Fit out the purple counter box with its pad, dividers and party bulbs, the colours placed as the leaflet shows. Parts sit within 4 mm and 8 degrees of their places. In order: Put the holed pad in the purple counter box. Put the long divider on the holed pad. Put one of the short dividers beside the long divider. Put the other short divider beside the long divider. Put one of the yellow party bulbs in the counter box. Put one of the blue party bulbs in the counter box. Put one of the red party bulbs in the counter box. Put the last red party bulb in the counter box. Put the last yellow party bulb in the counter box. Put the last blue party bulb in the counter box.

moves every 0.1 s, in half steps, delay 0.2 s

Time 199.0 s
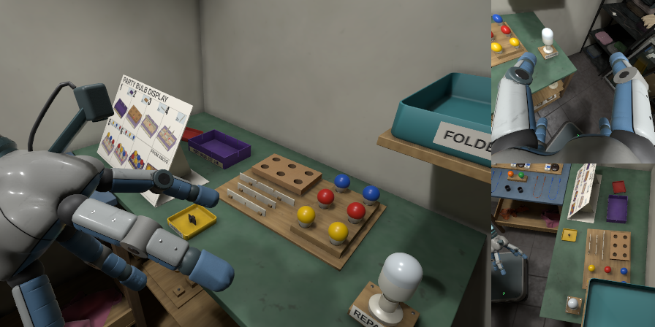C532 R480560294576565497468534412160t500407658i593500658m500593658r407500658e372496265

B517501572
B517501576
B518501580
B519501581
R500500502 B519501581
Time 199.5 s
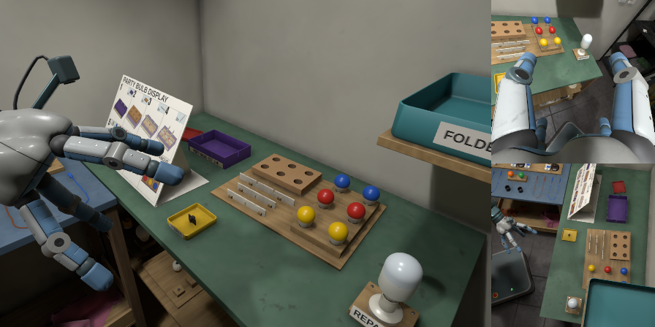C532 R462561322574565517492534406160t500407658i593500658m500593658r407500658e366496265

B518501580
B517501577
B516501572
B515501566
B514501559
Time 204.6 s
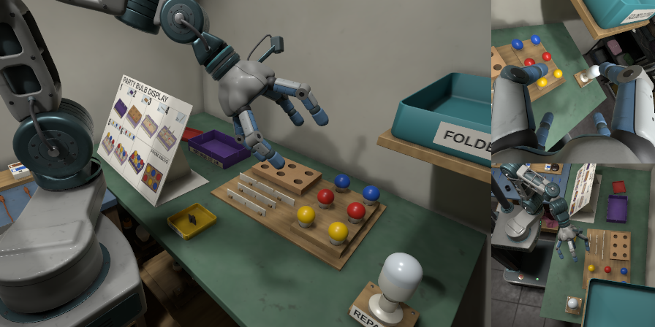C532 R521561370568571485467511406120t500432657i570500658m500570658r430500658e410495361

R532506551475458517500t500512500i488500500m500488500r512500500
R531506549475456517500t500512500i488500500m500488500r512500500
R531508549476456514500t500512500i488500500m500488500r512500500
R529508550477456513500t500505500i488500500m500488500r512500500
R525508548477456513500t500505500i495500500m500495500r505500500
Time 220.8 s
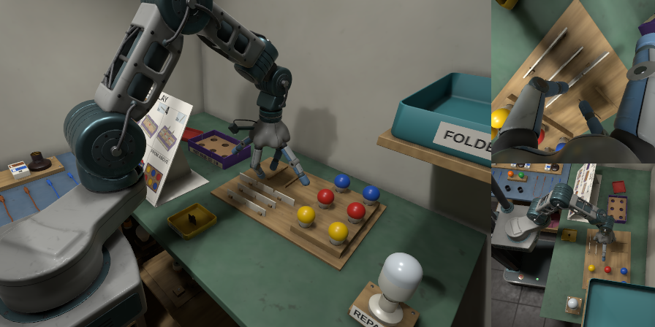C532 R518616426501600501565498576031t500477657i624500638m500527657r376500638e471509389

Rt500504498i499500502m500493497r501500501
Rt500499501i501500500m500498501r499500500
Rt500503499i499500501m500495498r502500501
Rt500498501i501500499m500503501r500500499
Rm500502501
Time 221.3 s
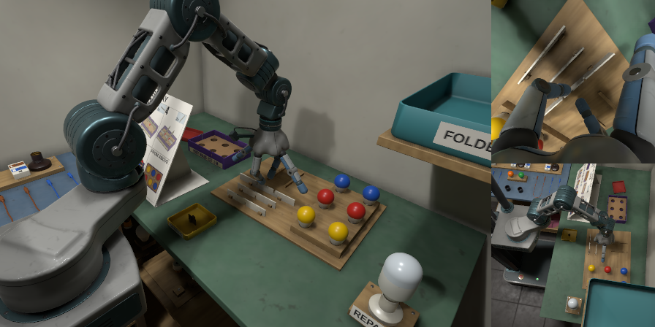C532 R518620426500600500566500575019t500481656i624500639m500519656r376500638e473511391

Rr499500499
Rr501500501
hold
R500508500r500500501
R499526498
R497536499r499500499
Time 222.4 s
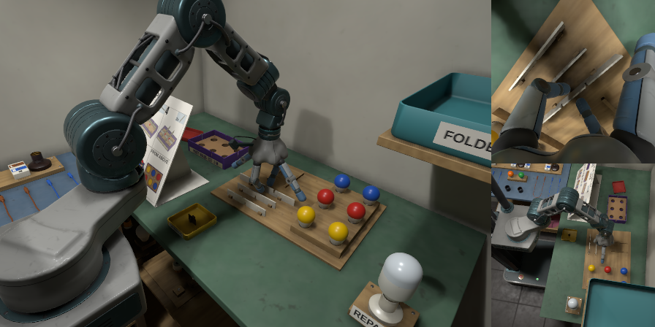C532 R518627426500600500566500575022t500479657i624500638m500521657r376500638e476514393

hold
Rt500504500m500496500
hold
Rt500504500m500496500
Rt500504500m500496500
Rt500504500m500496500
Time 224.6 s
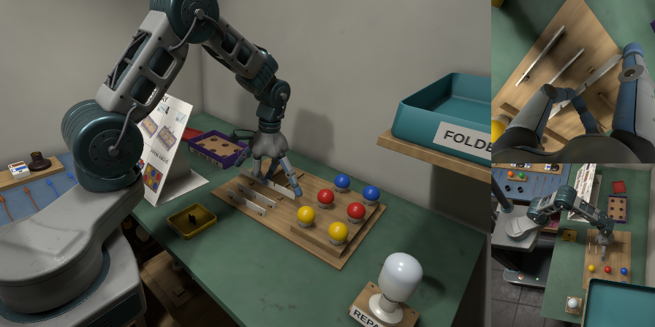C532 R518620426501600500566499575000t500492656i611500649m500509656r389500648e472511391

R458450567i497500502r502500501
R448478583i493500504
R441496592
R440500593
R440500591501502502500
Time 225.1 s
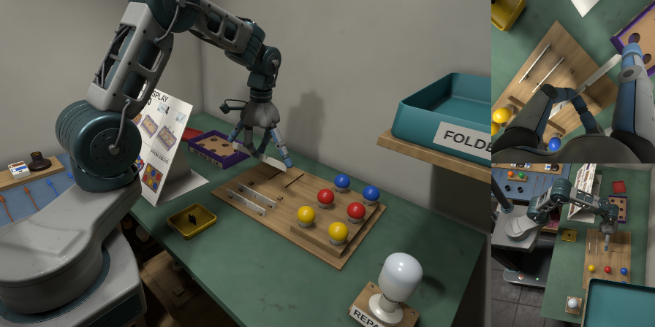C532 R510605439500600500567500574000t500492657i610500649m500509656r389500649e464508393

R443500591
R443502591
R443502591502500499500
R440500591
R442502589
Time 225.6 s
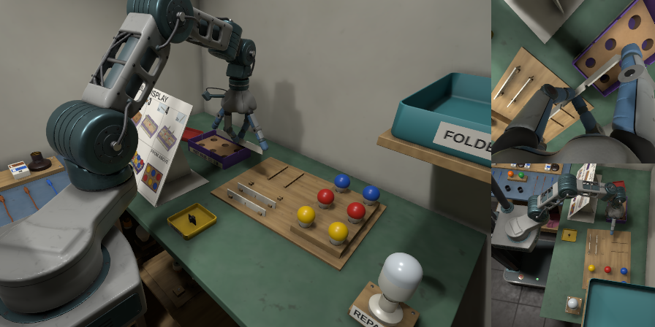C532 R495605463500600499568501573000t500492657i610500649m500509656r389500649e459515406

R448510583
R454520572
R470534549503502501500
R485546524
R498544508
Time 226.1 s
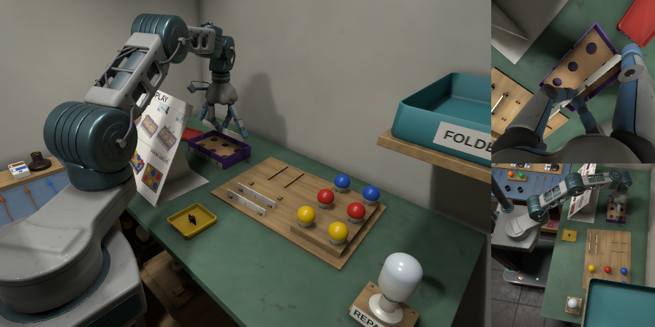C532 R480607485500600499568500573000t500492657i610500649m500509656r389500649e454528419

R499532503
R500516500
hold
hold
hold
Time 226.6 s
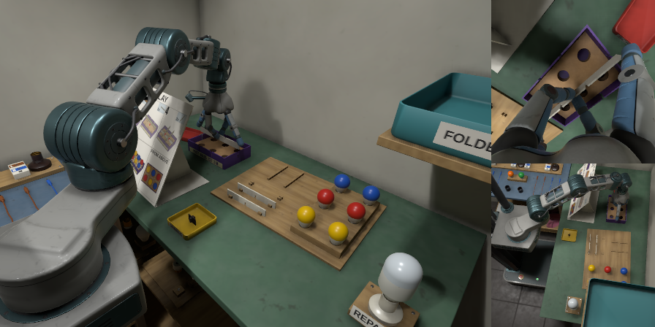C532 R478616488500600500569500573000t500492657i610500649m500509656r389500649e454534422

hold
R500504500
R500508500497498499500
R500510500
R500510500
R500508500
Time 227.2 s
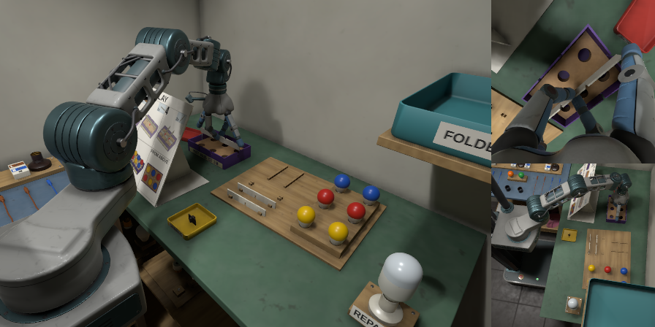C532 R478617488500600500568500573000t500492657i610500649m500509656r389500649e454534422

R500512500
R500514500
R500516500
R500516500
R500518500
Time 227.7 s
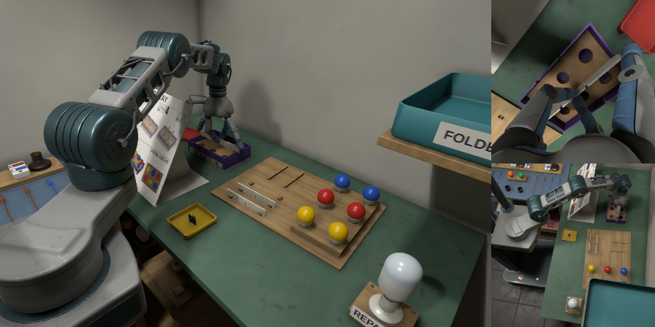C532 R478620488500600499568500573000t500492657i610500649m500509656r389500649e454536423

R500514500
R500512500
hold
hold
hold
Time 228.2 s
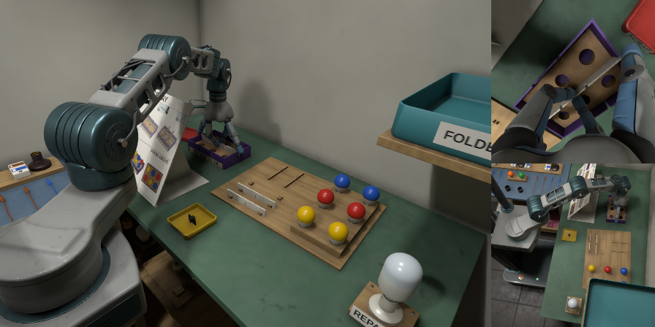C532 R478624488500600499568500573000t500492657i610500649m500509656r389500649e454538424

Rt500508496i495500503m500487493r501500500
Rt500503499i498500501m500496498
Rt500499500i499500500m500501500r501500500
Rt500497500i499500500m500503500r502500502
Rt500495499i500500501m500505499r500500501
Rt500488500i503500498m500511500r497500498
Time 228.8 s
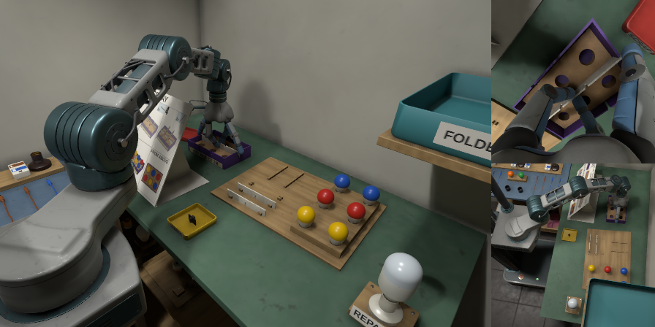C532 R478624488500600499568500573000t500491657i610500649m500510657r389500648e455538424

Rt500490500i507500495m500509500r494500495
Rt500494501i509500492m500505501r492500494
R500496500i507500495
R500474500i506500495r494500495
R502448496502500499500i505500496r494500495
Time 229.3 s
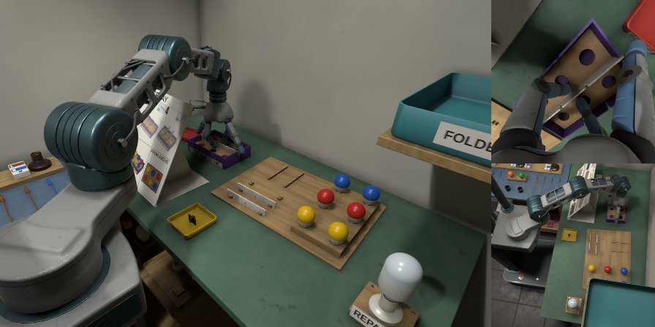C532 R478624488500600499568500573021t500480657i617500645m500520657r384500645e454538424

R512428485505500497500
R522424468507500496500e489430462
R540438444514500493500e485410438
R553458421521500488500i501500499
R560470407526500485500
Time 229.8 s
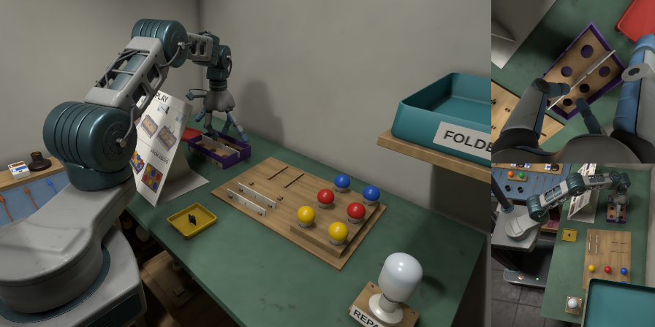C532 R481611485502600503568497573021t500480657i623500639m500520657r377500639e453527419

R560474402526500485500
R557482402526500485500
R557490399523500487500
R555496398507500496500
R553500399492500506500
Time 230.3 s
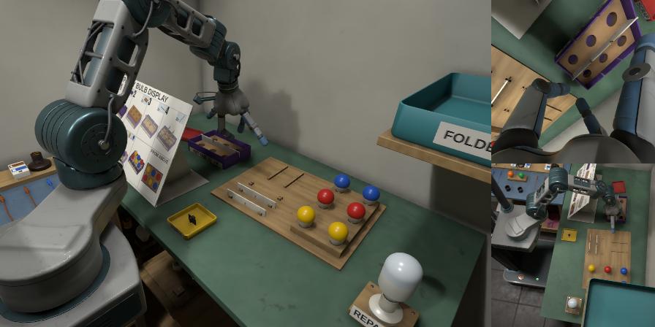C532 R496603463514596525566472570021t500480657i624500638m500520657r376500638e450505395

R547506398481500511500
R542510397479498512500
R538512395479498512500
R535516397479500512500
R527532407479500512500
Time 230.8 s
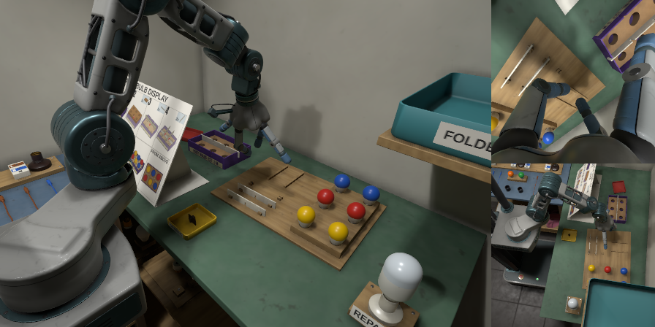C532 R508603437512597521566477572021t500480657i624500638m500520657r376500638e455500383

R518548426477498513500
R507560457481498511500
R501560483486500507500
R496550498491500504500
R498534501
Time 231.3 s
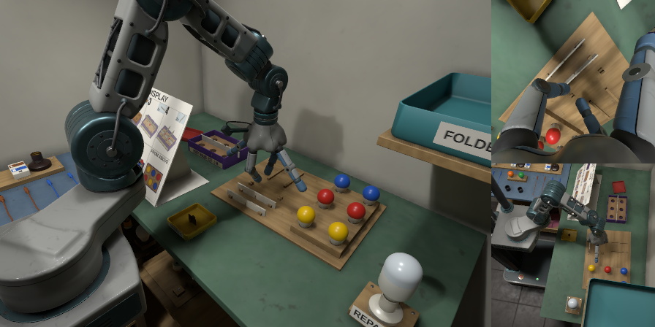C532 R514612415501600504566496575021t500480657i624500638m500520657r376500638e466503382

R500518500
hold
hold
hold
hold
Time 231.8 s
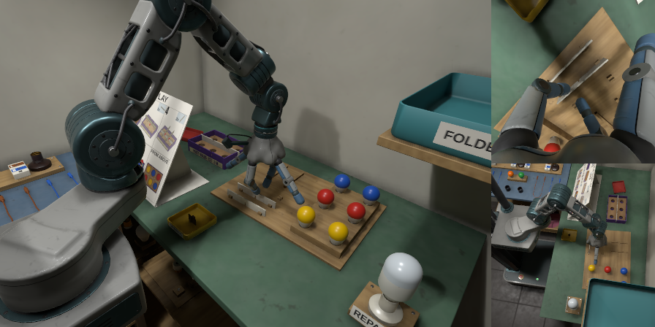C532 R514620415499600500566501575021t500480657i624500638m500520657r376500638e470506385

R500516500
R498534501502502499500
R498538501
R498528501
R500516500
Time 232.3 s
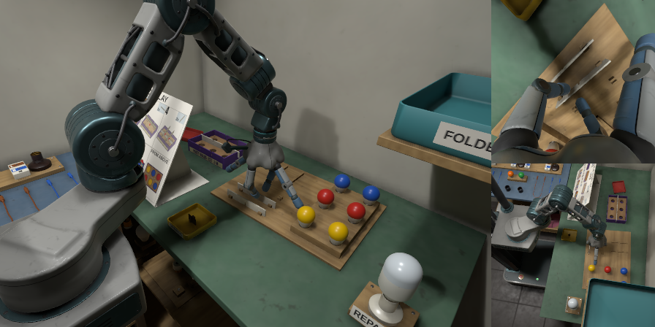C532 R514625415500600500567500575021t500480657i624500638m500520657r376500638e472507386

hold
hold
hold
hold
Rt500505500m500495500
hold
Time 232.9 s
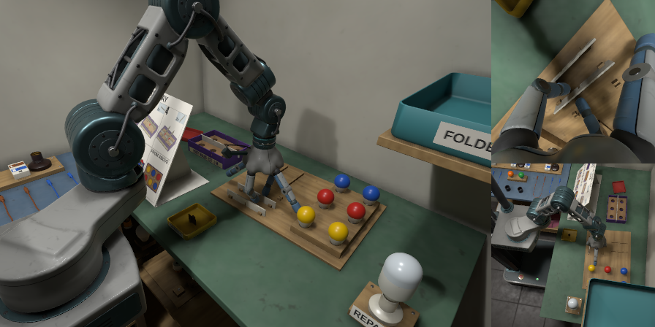C532 R514628415500600500567500575021t500480657i624500638m500520657r376500638e473509388

Rt500505500m500495500
Rt500505500m500495500
Rt500505500m500495500
Rt500505500m500495500
Rt500505500m500495500
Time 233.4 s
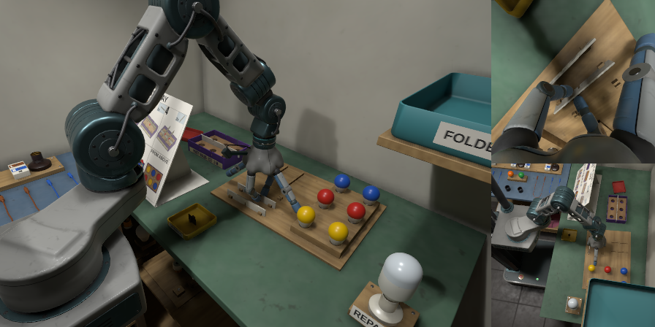C532 R514628415500600500567500575008t500487658i624500638m500514658r376500638e473509388

Rt500505500m500495500
R500488500t500502499m500496498
R500468500t500506495i498500502m500489493r502500502
R499448498500504500500t500510492i494500505m500483488r506500505
R499436498500516500500t500511493i493500506m500483489r507500506
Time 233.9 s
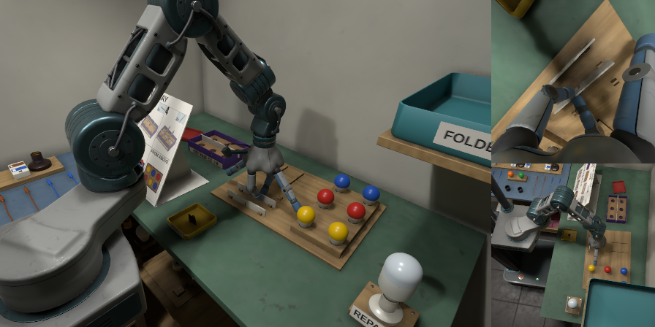C532 R514626415500600500567500575000t500491658i624500638m500510658r376500638e473509387

R498432504498526501500i493500506r507500506e461482485
R495432511498534501500i493500505r507500505
R487442523500536500500i493500505r507500505
R478458539500538500500i493500505r507500505
R467476556498538501500i493500505r507500505
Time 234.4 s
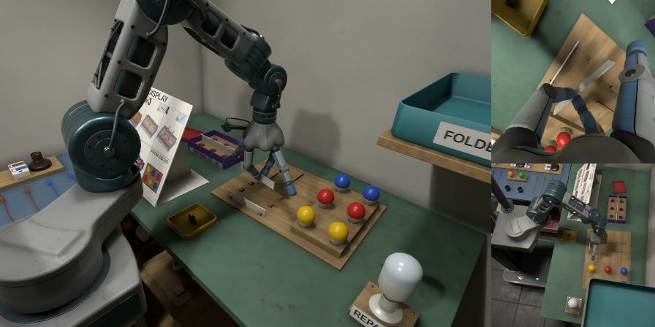C532 R513609416500600500580500560000t500492656i614500646m500508656r386500646e464504383

R459490568498538501500i493500505r507500505
R458498574500538500500
R460500573502538499500i499500501r501500500
R459500571502538499500i503500498r497500498
R458500569501538502500
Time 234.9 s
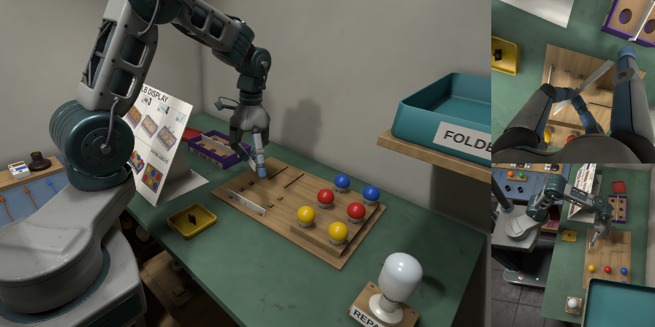C532 R504605432500600499596500529000t500492656i605500653m500508656r395500653e458504389

R459500571501538502500i503500498r502500501
R459500571502536499500r502500501
R459500571502538499500
R459500571500538500500r502500501
R460500570500538500500
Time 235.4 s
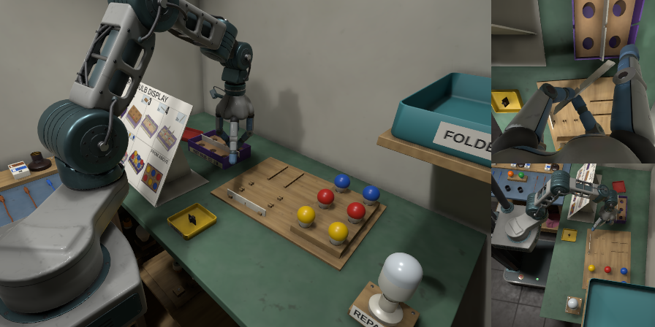C532 R493605451500600500600500495000t500492656i609500651m500508656r395500652e454508398

R459500571502538499500r503500501
R457500572502538499500
R458500574503538501500r503500501
R456502575503536501500r505500502
R455500576500536500500
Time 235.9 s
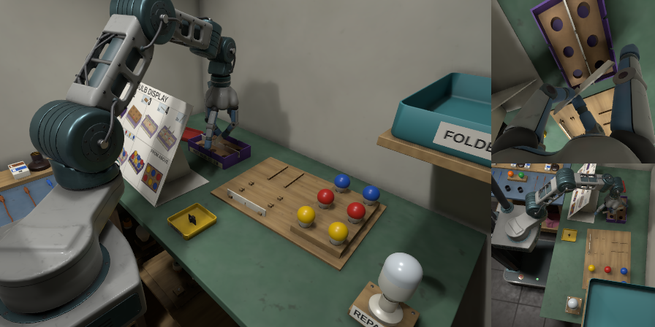C532 R482605469500600499592499461000t500492656i609500650m500508656r398500654e450516408

R457504572500536500500
R465512562502536499500
R474526547503526501500
R482542531503512501500
R494548516
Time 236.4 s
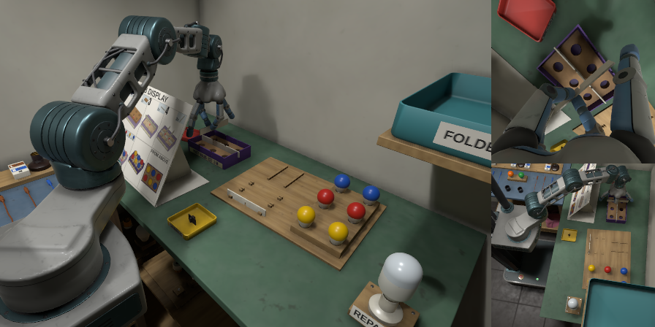C532 R471607487500600499575499434000t500492656i609500650m500508656r402500655e447528420

R499540506
R500524500
R500510500
R500502500500500500500
hold
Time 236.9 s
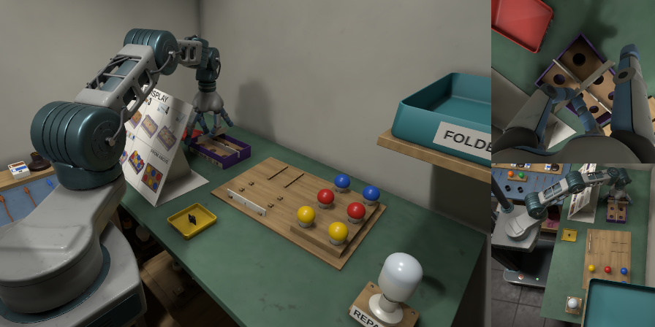C532 R469616490500600500573500432000t500492656i609500650m500508656r402500655e447535423

hold
hold
R501504502498500497500
R501510502497502495500
R499512503
R500510500499500498500
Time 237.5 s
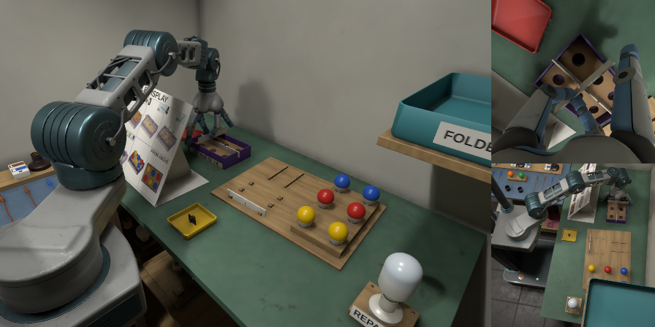C532 R470617490501600499573498431000t500492656i609500650m500508656r402500655e447535424

R500508500
R500512500
R500514500
R502516499
R500516500
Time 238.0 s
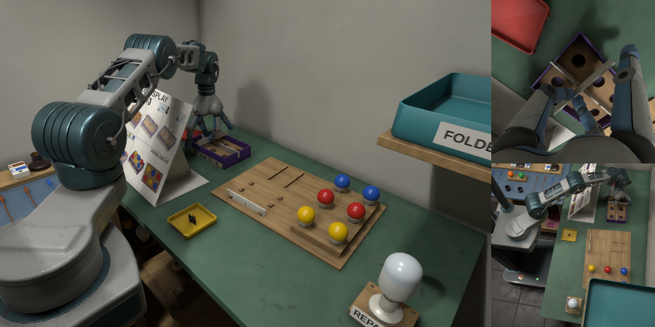C532 R470620491502600498573497431000t500492656i609500650m500508656r402500655e446538425

R500518500
R500516500
R499512498
R499506498
R500502500
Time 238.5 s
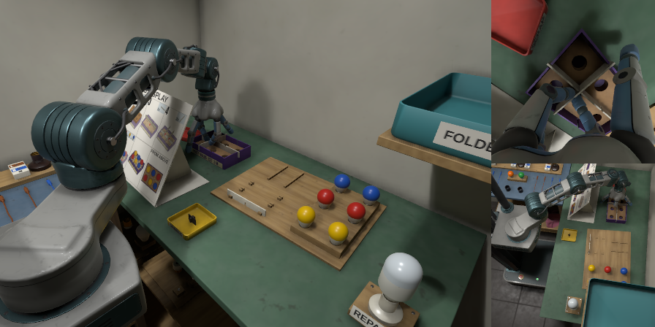C532 R470624491502600498573497431000t500492656i609500650m500508656r402500655e446539426

hold
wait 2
Rt500505497m500492495
Rt500501500m500499500
Rt500498500m500502500
Rt500496500m500504500
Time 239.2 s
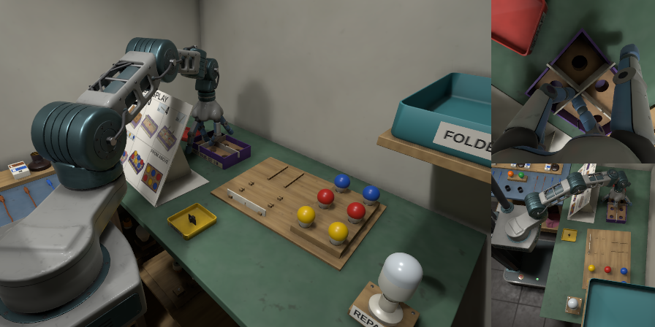C532 R470624491502600498573497431000t500491656i609500650m500509657r402500655e446540426

Rt500490500i504500497m500510500r492500496
Rt500489500i507500495m500511500r486500492
Rt500493501m500508501r485500491
Ri506500495r486500491
R500486500i506500495m500501500r489500493
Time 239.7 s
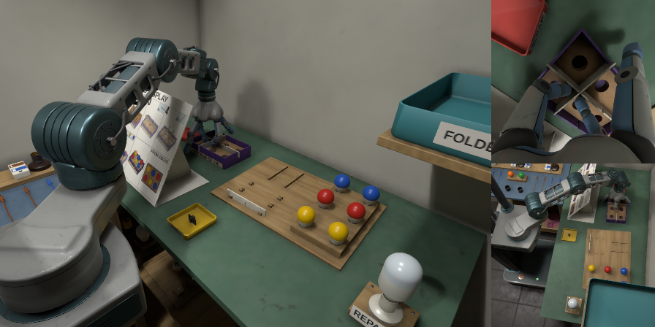C532 R470624491502600498573497431019t500481657i613500647m500519657r393500651e446540426

R500460500i506500495r491500494
R503438493502498499500i506500494r493500494
R509426484502494499500
R518434473504486495500i503500497r497500497e488446475
R527454465507474493500
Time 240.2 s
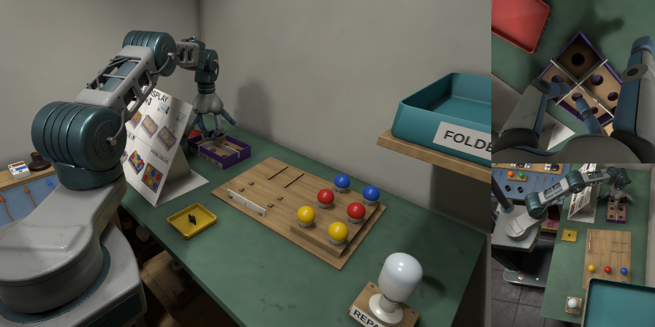C532 R470616490503600499573497432022t500479657i622500640m500521657r378500640e446536424

R529470454508466490500
R532476447509464489500
R533478444509466489500
R530480444511466491500
R531480443511466491500
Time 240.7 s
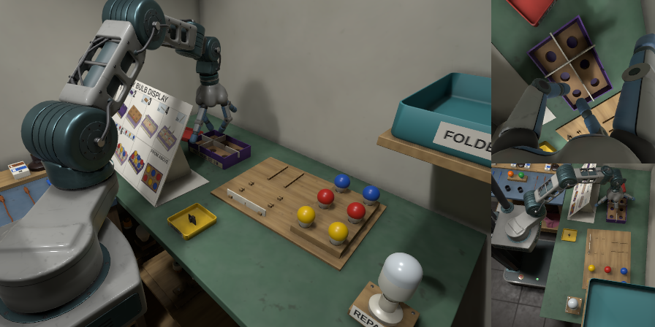C532 R477605479510599508588495453022t500479657i624500639m500521657r376500638e443519413

R532480440511466491500
R531480438511464491500
R531484438511464491500
R531486438511466491500
R530488437509466492500
